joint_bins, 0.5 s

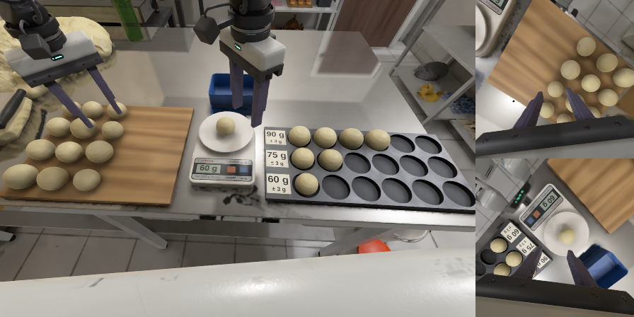R joints 115 15 -110 84 -64 80 -57, 481 -49 107, 0 0 -100, 87 50 -1, 64. L joints 115 46 -117 85 -72 83 -109, 519 304 84, 0 0 -100, -61 79 0, 60. Torso joints 282. Base. Head -4 56. Camera 141 -4 419, 56 -4 -83, -7 -100 0

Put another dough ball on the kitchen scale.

120 98 133 99 129 131 131 128 127 129 128 128 127 127 126 119 128 128 128 128 128 128
